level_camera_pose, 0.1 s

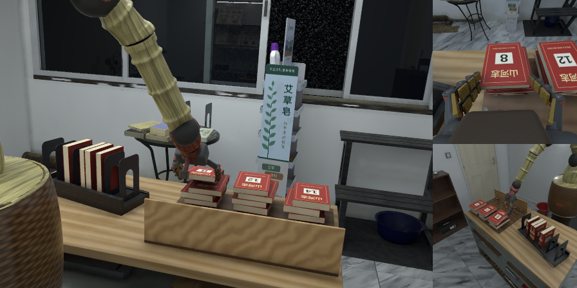R -33 464 1247, 15 71 69, 98 0 -21, 112. Base. Camera 588, 1 27 96, 100 -5 0
R492616562515571569598500479112 B500500500

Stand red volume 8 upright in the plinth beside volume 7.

R492610564512581557598500479103
